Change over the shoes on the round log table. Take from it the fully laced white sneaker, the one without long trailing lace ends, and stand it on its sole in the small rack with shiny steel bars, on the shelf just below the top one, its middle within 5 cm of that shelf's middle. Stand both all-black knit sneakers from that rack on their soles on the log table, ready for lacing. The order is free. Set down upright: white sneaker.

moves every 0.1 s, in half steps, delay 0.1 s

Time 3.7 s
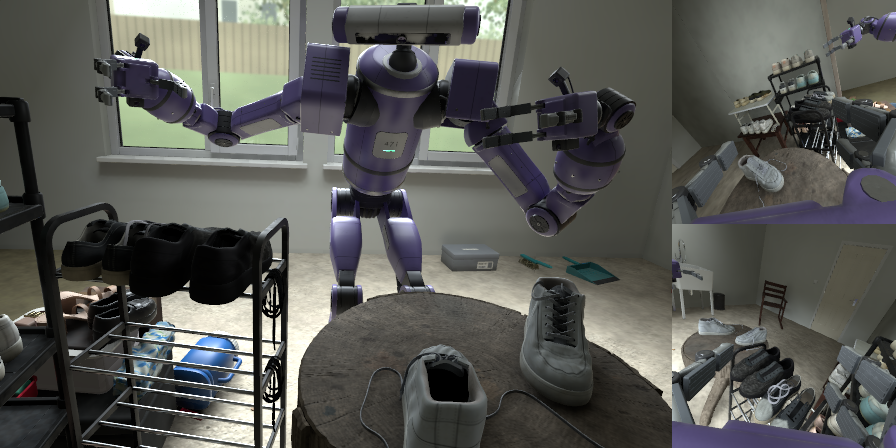C516 R410493466556520420419496442128e418517578 L582502439408515464466515593128e649559513

hold
L507514498503496500500
L515536495506488500500
L525556494506480500500
L532572492508474500500
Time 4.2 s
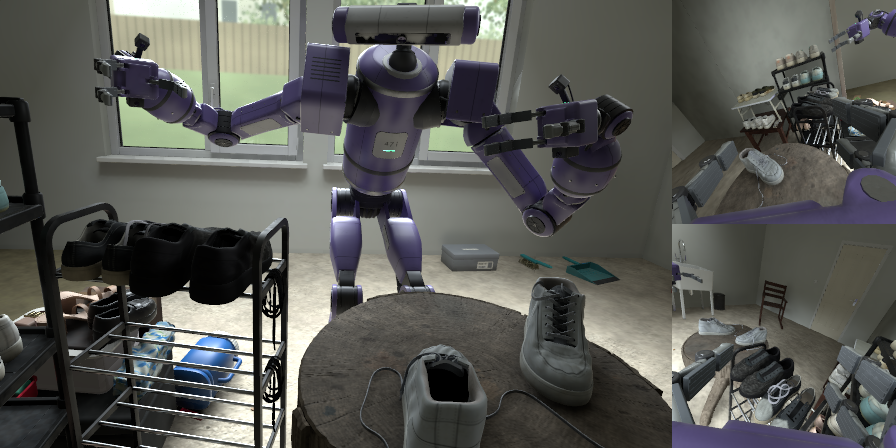C516 R410493466556520420419496442128e418517578 L585509438411516457458512590128e648562520

L538580489510472501500
L541584489511470500500e469532578
L541588489511470500500e463530576
L539588491510470498500e463524573
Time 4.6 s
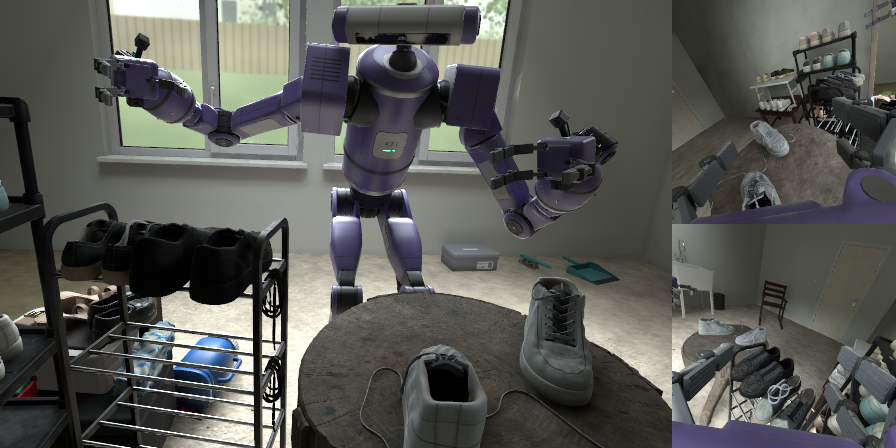C516 R410493466556520420419496442128e418517578 L594528436423520440439505579128e642569538

L539588491511470497500e460520567
L541586489513468498500
L541586489511468500500
L541586492511470500500
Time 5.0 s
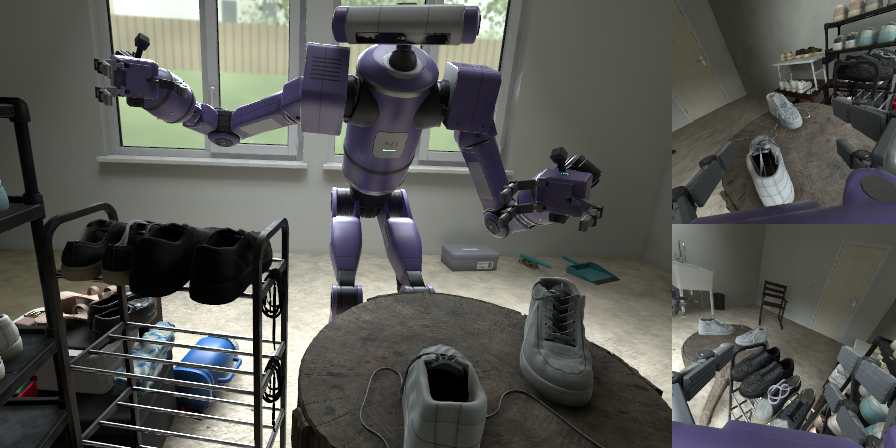C516 R410493466556520420419496442128e418517578 L603547433439526425422500563128e632573552

L538582492511472500500
L534574491510474498500
L530564492508478500500e457514519
L524552495508480500500
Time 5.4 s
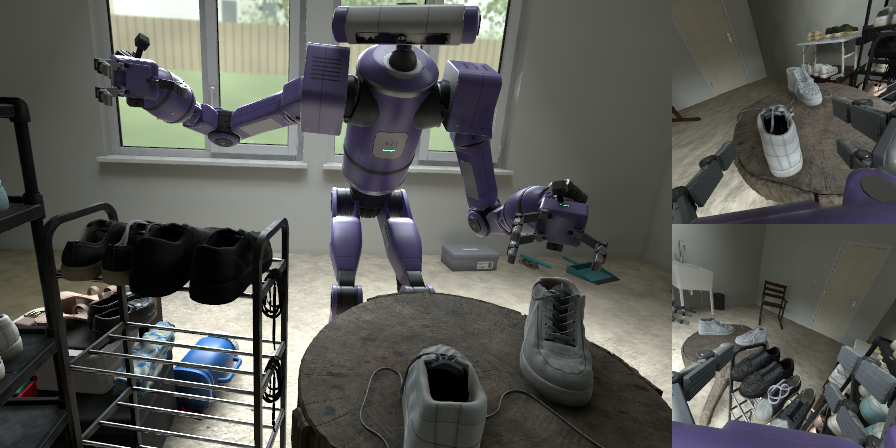C516 R410493466556520420419496442128e418517578 L611564431455532417412496546128e623576560

L517534497506486500500
hold
hold
L500500500
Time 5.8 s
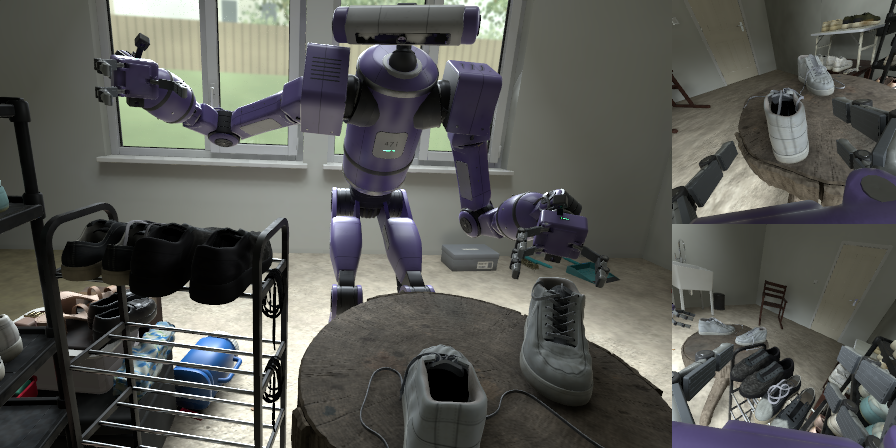C516 R410493466556520420419496442128e418517578 L613569431460534415409494541128e620577561

hold
L499504496500500500474
L490518479
L482534461
L478540448
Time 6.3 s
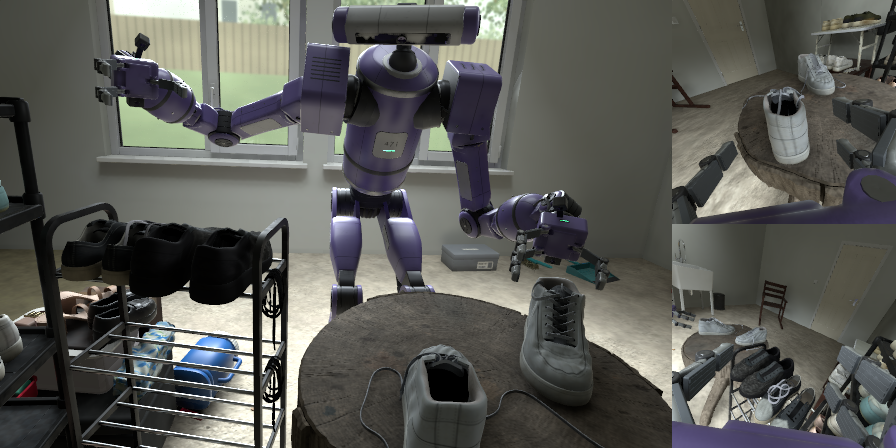C516 R410493466556520420419496442128e418517578 L611571428460534415409495541128e618578557

L473540444
L474532447
L479524452
L484518462
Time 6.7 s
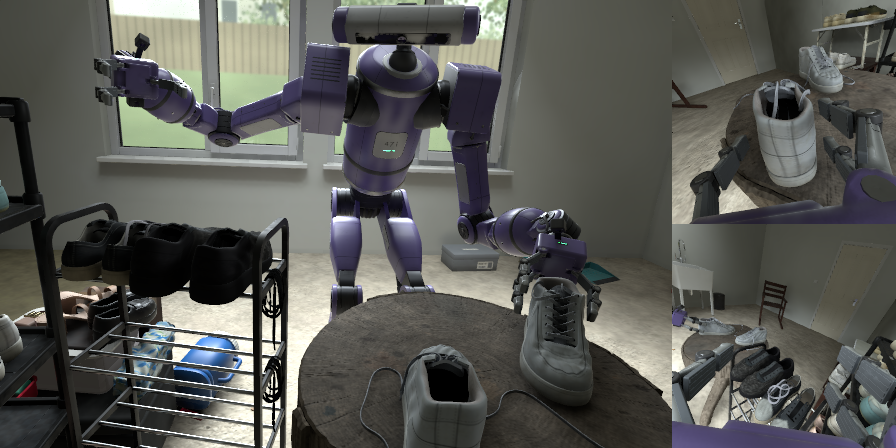C516 R410493466556520420419496442128e418517578 L606579416460534415409494541102e615580547

L485512472
L493506485
hold
hold
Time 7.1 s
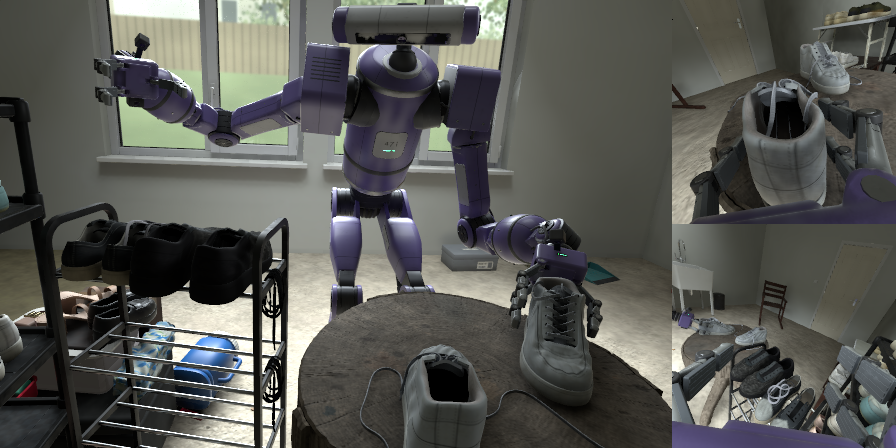C516 R410493466556520420419496442128e418517578 L603582411460534415409495541102e614581544

L501498501500500500460
L500500500500500500460
L500500500500500500460
hold
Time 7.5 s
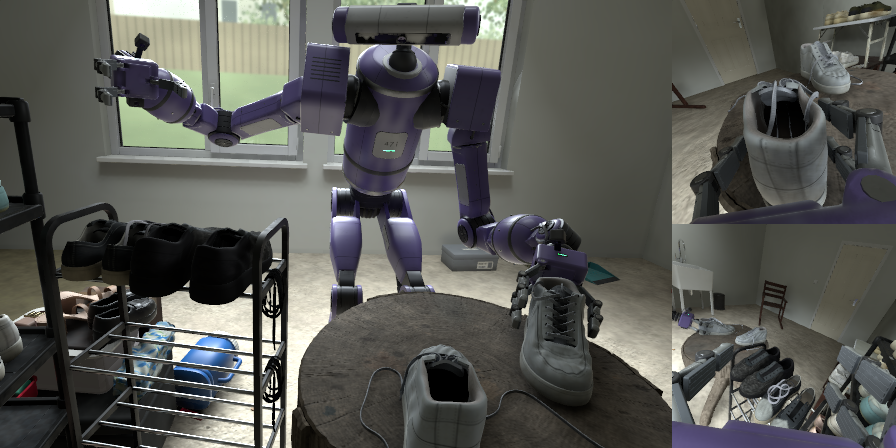C516 R410493466556520420419496442128e418517578 L603582411460534415409495541093e614581544

L500500500500500500460
L503502500500500500460e493502499
L501502499501500499490
L500492500501498499490
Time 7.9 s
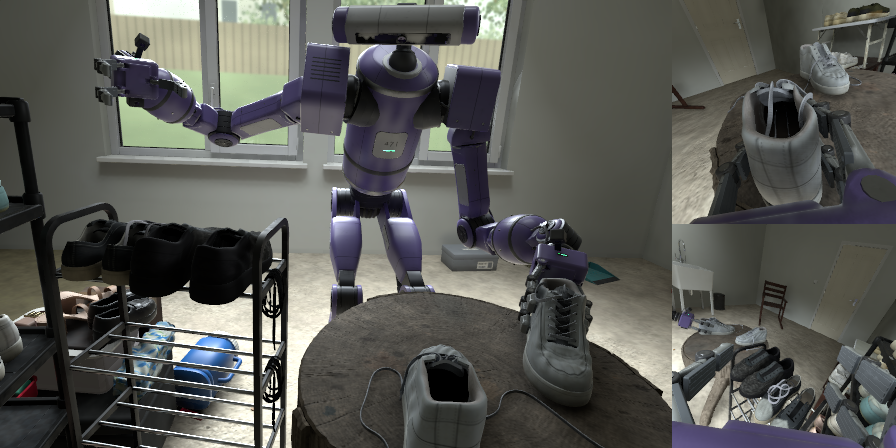C516 R410493466556520420419496442128e418517578 L603581411459534415409494541068e613581544

L500474500500498500490
L500456500499500499490
L499448499499500499490
L500460500
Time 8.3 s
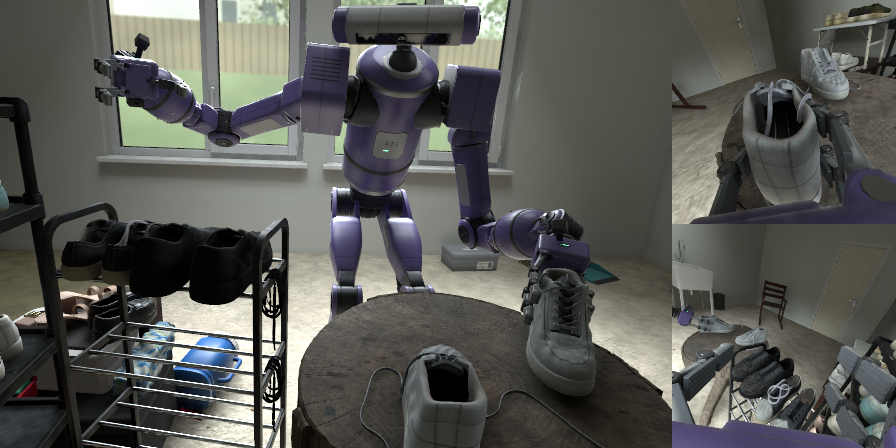C516 R410493466556520420419496442128e418517578 L603574411460535415409495541068e615581542

L500480500
hold
hold
hold
hold
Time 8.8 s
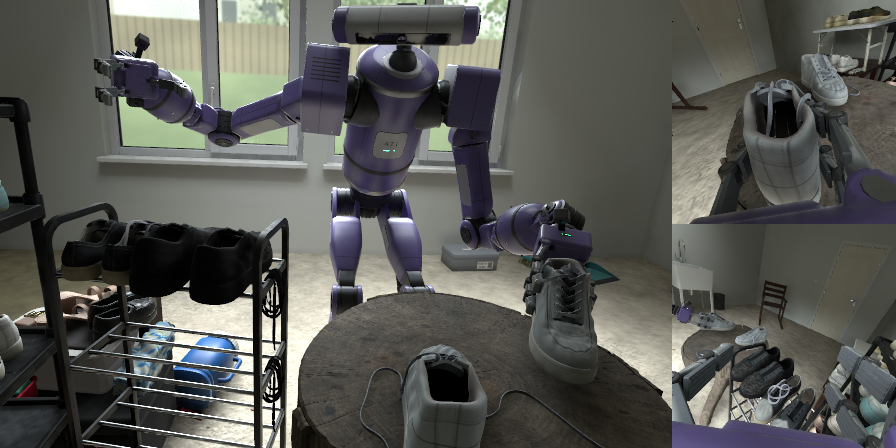C516 R410493466556520420419496442128e418517578 L603572411460535415409495541066e615580541

hold
Le546486513
L500498500497500500500e591470521
Le604460519
Le602454512
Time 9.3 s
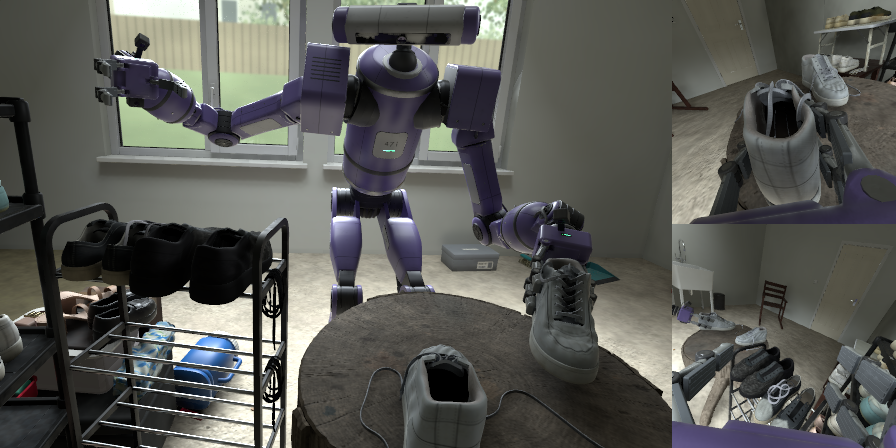C516 R410493466556520420419496442128e418517578 L603572410461534415409495540066e625577543

Le598446505
Le592442500
Le583440494
Le575440489
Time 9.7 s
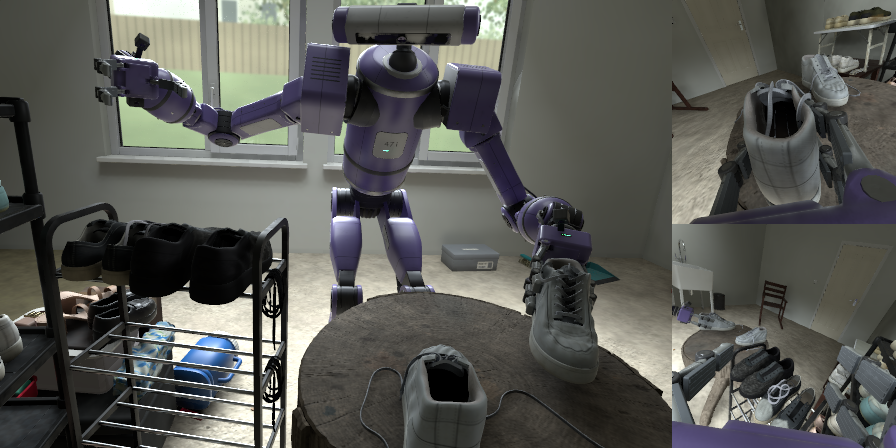C516 R410493466556520420419496442128e418517578 L603572411461534415409495540066e650563544

Le566440486
Le559442485
Le551446482
Le543450481
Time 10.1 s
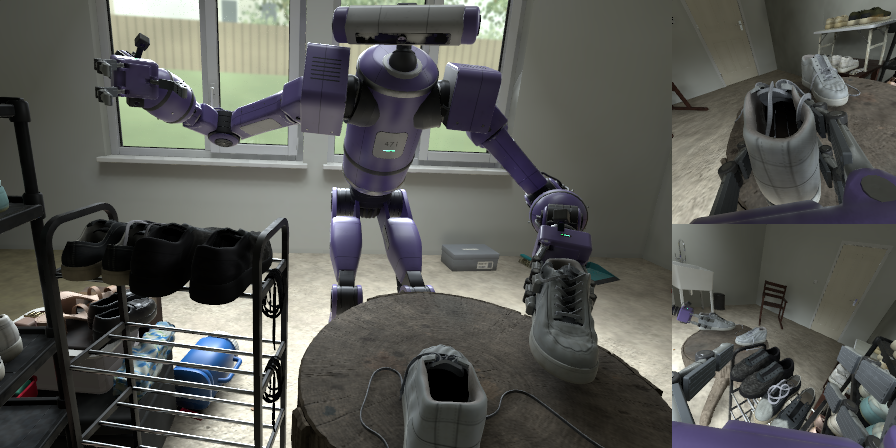C516 R410493466556520420419496442128e418517578 L604572411461534415409495540066e663551540

Le538452481
Le531456482
Le522466485
hold
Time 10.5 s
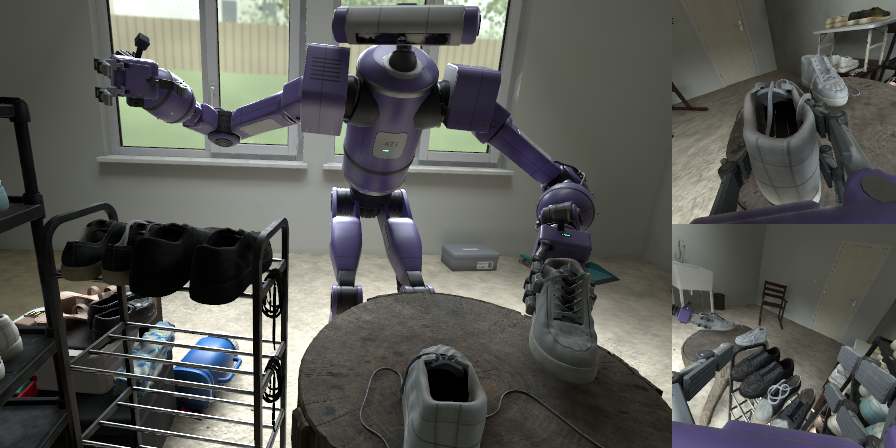C516 R410493466556520420419496442128e418517578 L604572411460534415409495541066e669542536

hold
L496496504497502503500
L479486516492504506500e486520520
L459476528485508510500e472540537
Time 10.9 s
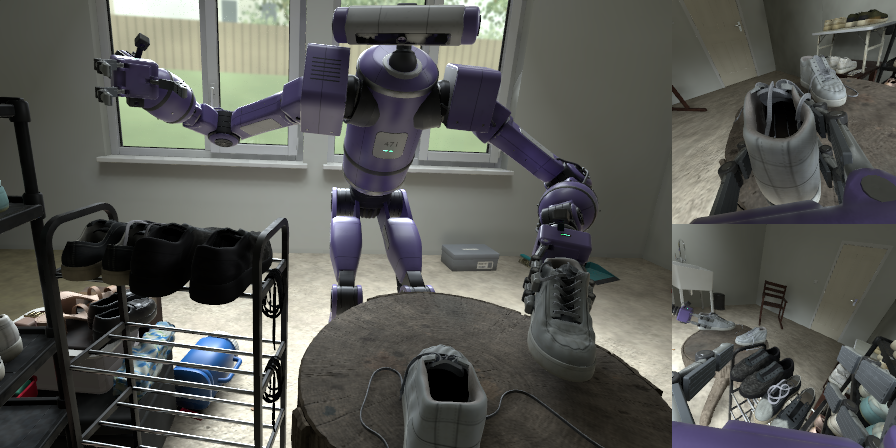C516 R410493465556520420419496442128e418517578 L602571412458531415410494542066e669543538

L441468541478512515500e461550549
L429464551473514516500e459548552
L423462557471514516500e461540546
L418462560471516519500e472526534
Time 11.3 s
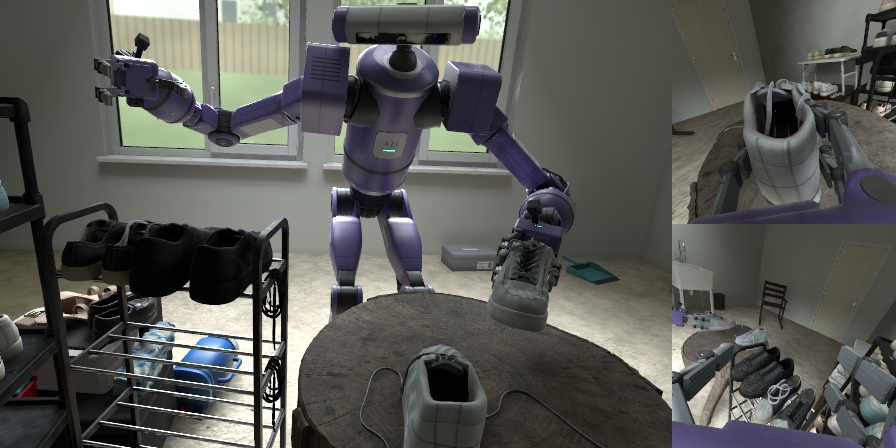C516 R410493466556520420419496442128e418517578 L587563423447510416415493552066e661553549

L415466560471516519500
L416470561473514516500
L418476560475514515500
L425480555478514515500
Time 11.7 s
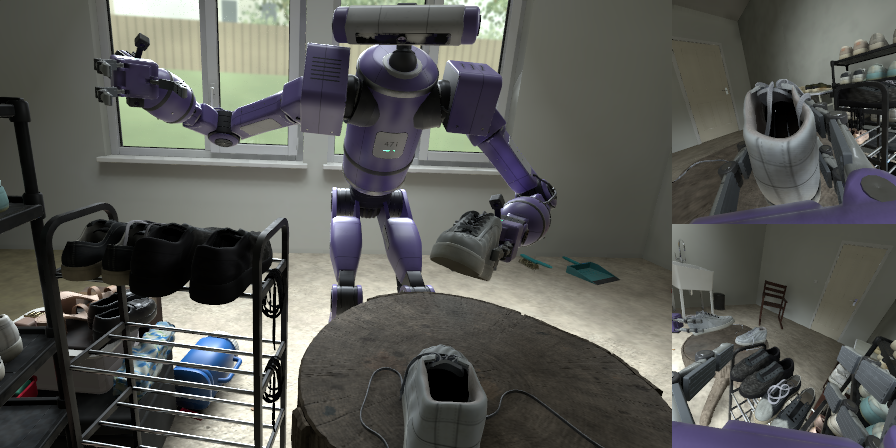C516 R410493466556520420419496442128e418517578 L568557437439485422422494562066e656557552

L437486545483512512500
L450490535487510507500
L471494519492506503500
L492498506
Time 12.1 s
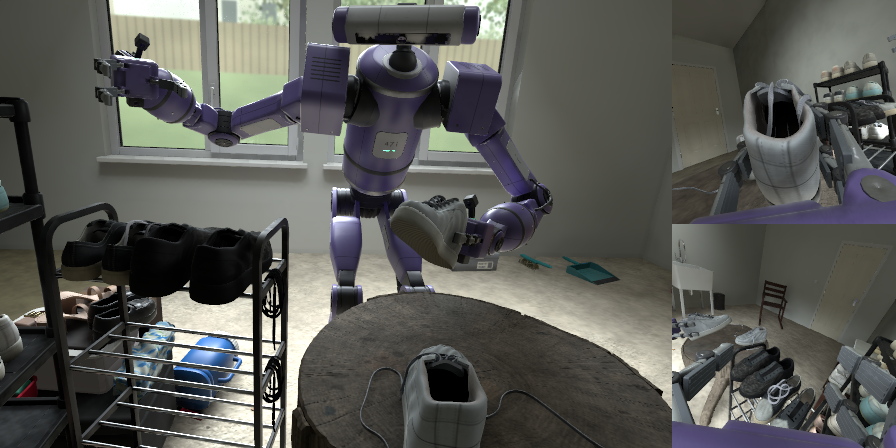C516 R410493466556520420419496442128e418517578 L558554445435474428427496568066e654559551

hold
hold
L500498500499500501500
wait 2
Le507494490
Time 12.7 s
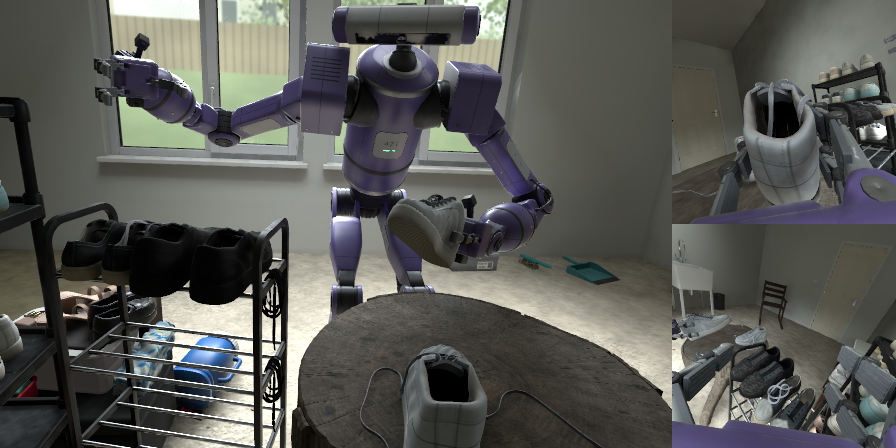C516 R410493466556520420419496442128e418517578 L558554445435474429427496568066e655559550

L497500500e519486477
Le525480468
L500498500e529474464
Le532470458
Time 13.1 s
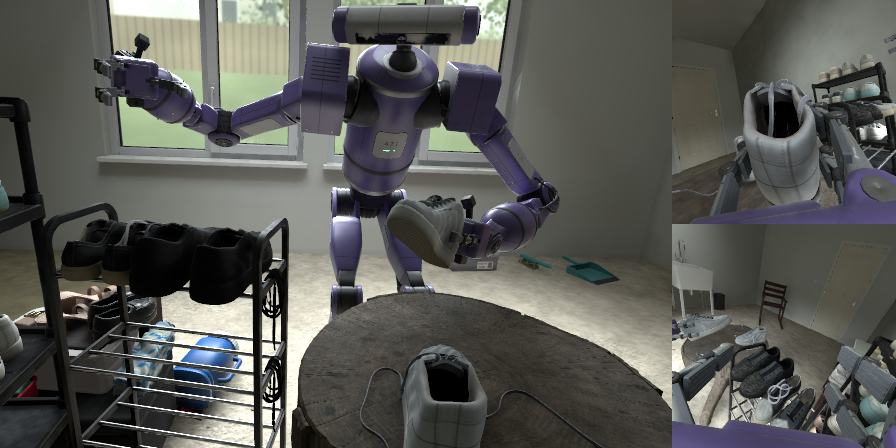C516 R410493465556520420419496442128e418517578 L558555445435474428427496568066e659555544

Le532468453
L499498499e529466447
Le527462443
Le527458440
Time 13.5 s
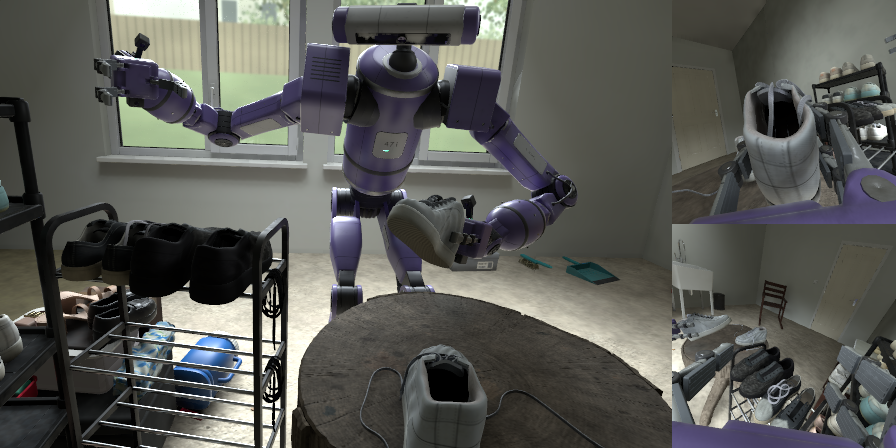C516 R410493466556520420419496442128e418517578 L558554445435474428427496568066e665547534

Le523458439
Le519460437
L494502506500504500500e513468452
L478514523504510496500
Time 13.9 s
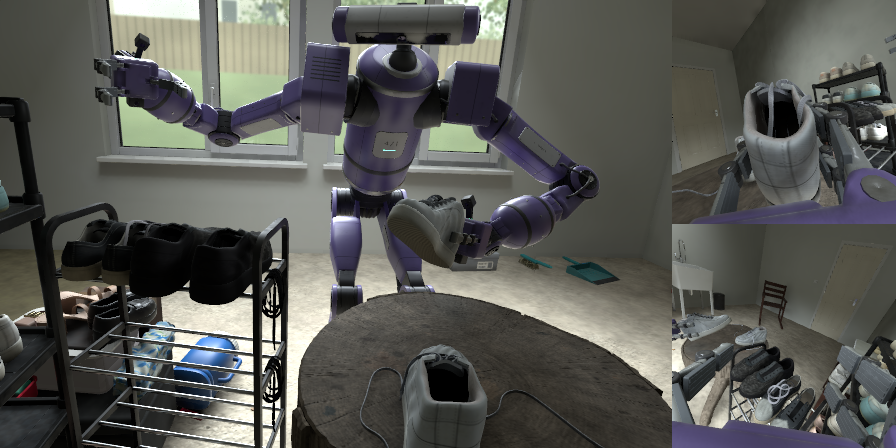C516 R410494465556520420419496442128e418517578 L558555445435474428427496568066e669539521

L461524543507516490500
L446534559508520486500
L435542565510524484500
L428546564512522484500
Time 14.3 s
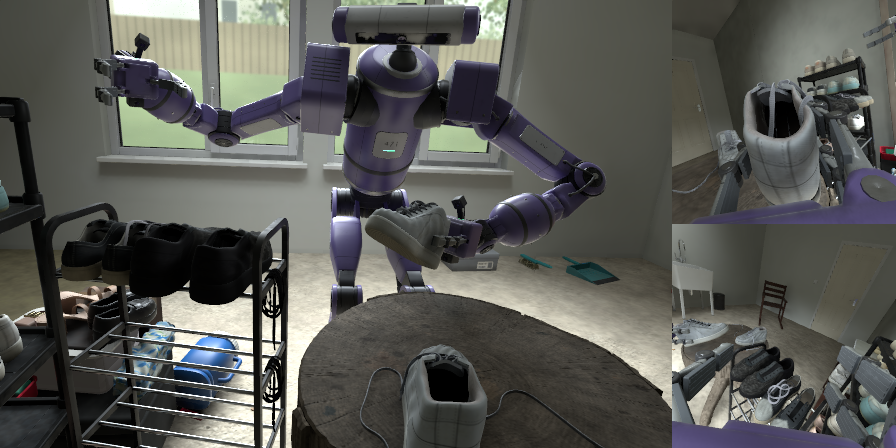C516 R410493466556520420419496442128e418517578 L548561455424485436436498577066e668540521

L425546561512520484500
L420548557512518484500e465552511
L419548550512514484500e455556506
L415544543512510487500e450550477
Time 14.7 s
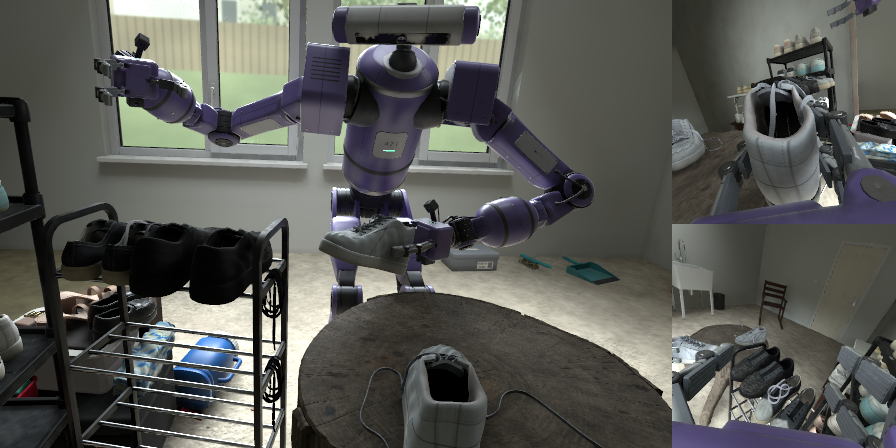C516 R410493466556520420419496442128e418517578 L531573468415502447447497585066e661551524

L410542533512506487500
L407544519512502484500
L405546512511498486500
L404544505510492487500
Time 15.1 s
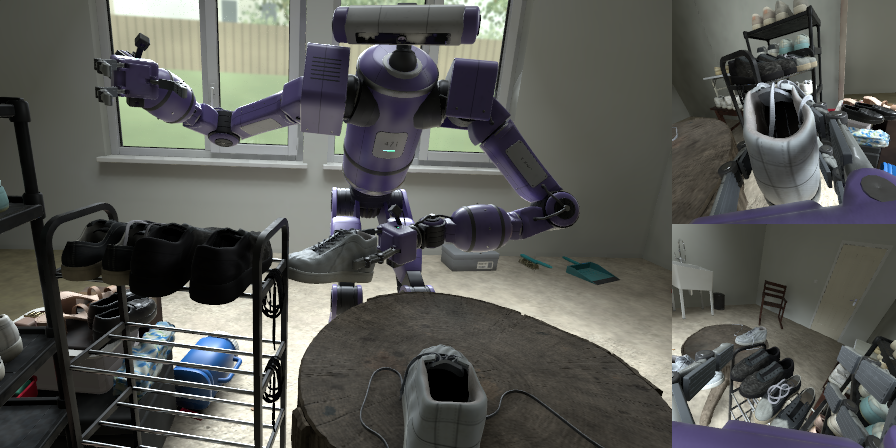C516 R410493465556520420419496442128e418517578 L511583475415517450448495586066e644561509

L404540496510488487500
L401534488508486489500
L401530482507484490500
L402524475507480493500
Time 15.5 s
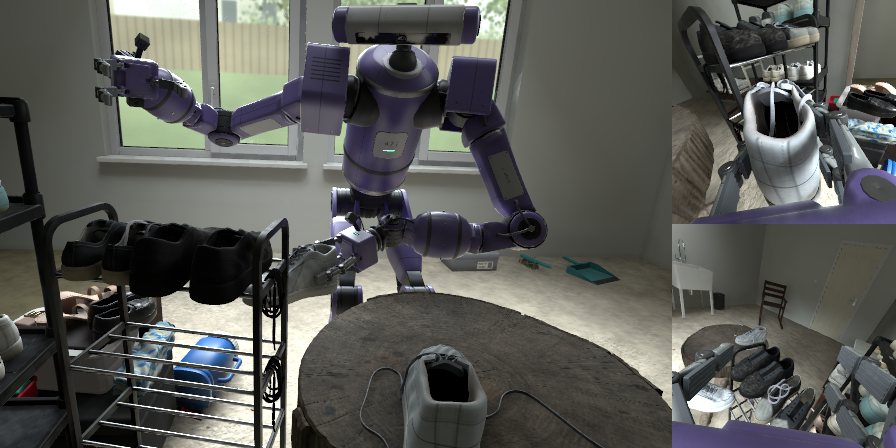C516 R410493465556520420419496442128e418517578 L489592473423529443439495579066e617572503

L403516465504478496500e369528504
L406506456501476499500e370518508
L410500447500476503500e374508509
L417496436500480503500
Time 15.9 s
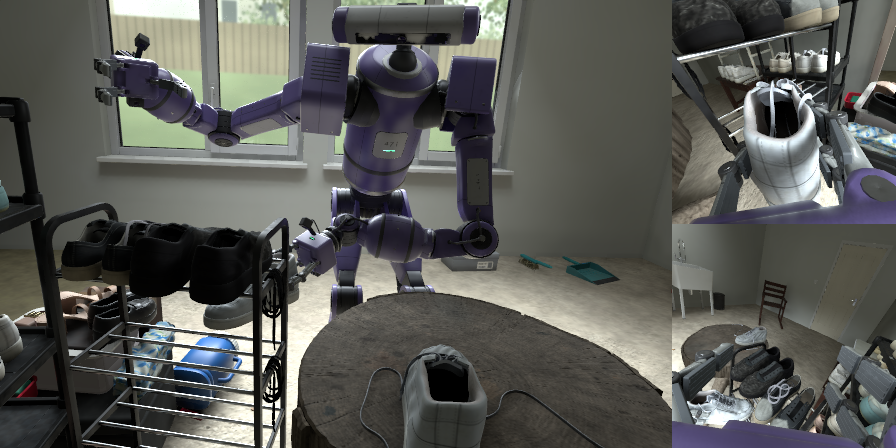C516 R410493465556520420419496442128e418517578 L467596466436534432426496567066e588577505

L425496428499486501500
L435496423500492503500
L446498426
L458504437
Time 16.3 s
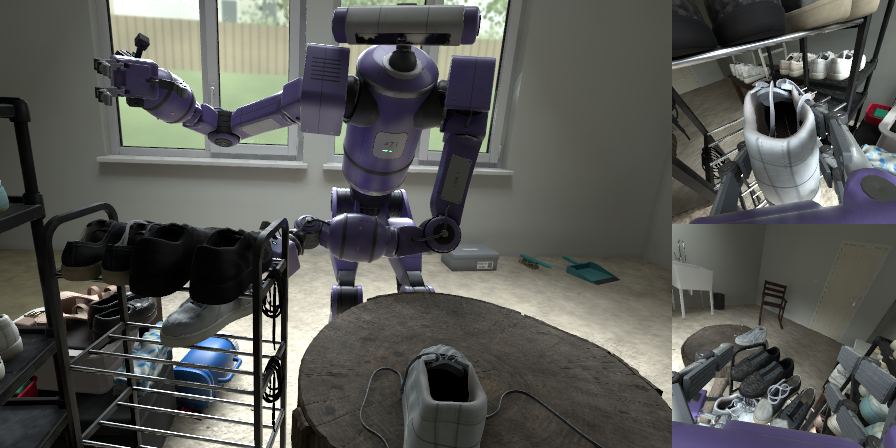C516 R410493466556520420419496442128e418517578 L450596451442534426420495560066e569571501

L468512450
L484520468
L495522485
L503514494
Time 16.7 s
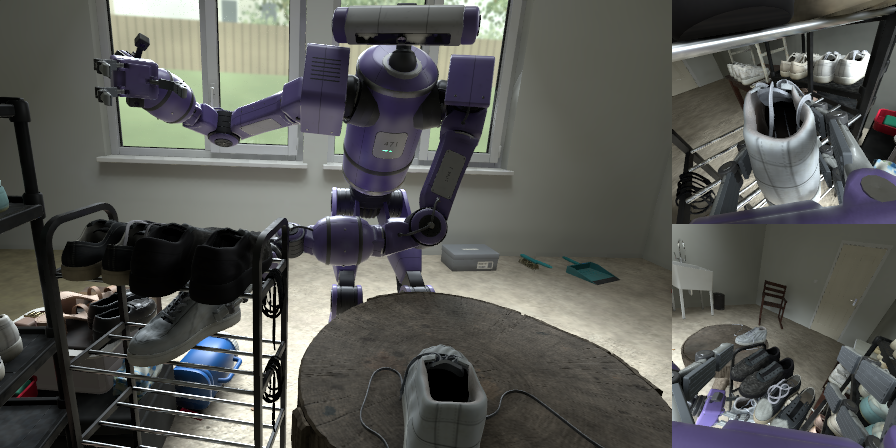C516 R410493465556520420419496442128e418517578 L444599442442534426420495560066e562568499

hold
hold
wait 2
L501498499
hold
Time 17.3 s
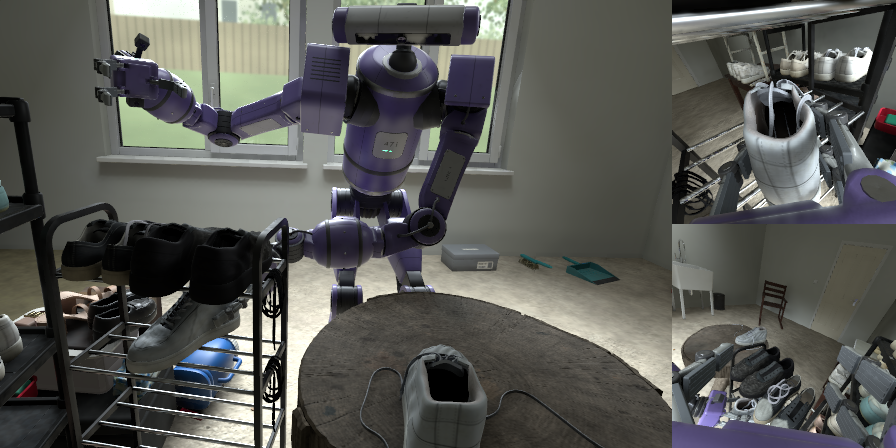C516 R410493466556520420419496442128e418517578 L444600441442534426420494560066e563568499

hold
L500498500497500500521
L500500500500500500500
L500500500500500500500
hold
